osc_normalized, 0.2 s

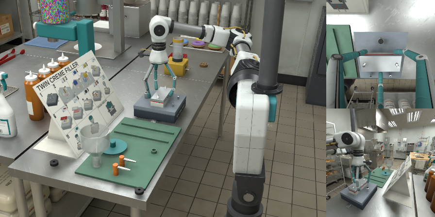R 405 -464 92, -2 0 -100, -60 -80 1, 93, tips 0 -53 199, 46 26 200, -46 26 200. Base. Camera 101 1039 808, 16 -87 -46, -98 -20 2

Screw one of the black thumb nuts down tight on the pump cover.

[0.067, 0.153, 0.129, 0.002, 0.003, 0.027, 0.08, 0.000, 0.062, 0.000, -0.047, -0.025, -0.002, 0.050, -0.025, 0.000, 0.000, 0.000, 0.000]
